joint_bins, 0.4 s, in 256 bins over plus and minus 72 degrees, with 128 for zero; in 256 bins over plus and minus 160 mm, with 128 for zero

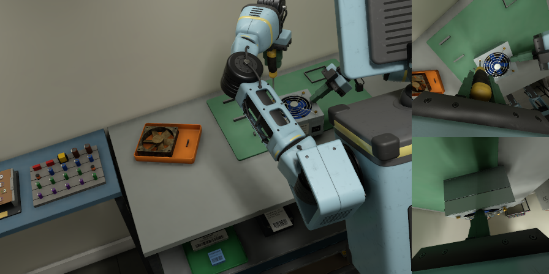R joints 86 25 -69 82 102 -54 -49, 554 22 113, 2 81 -59, -100 2 0, 0. L joints 132 17 -105 60 -69 91 -2, 615 145 266, 0 0 -100, -68 -73 0, 31. Torso joints 441. Base. Camera -572 575 1235, 69 -10 -71, -26 -96 -13

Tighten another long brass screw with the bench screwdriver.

128 128 128 128 128 128 128 0 128 128 128 128 128 128 125 0 128 128 128 128
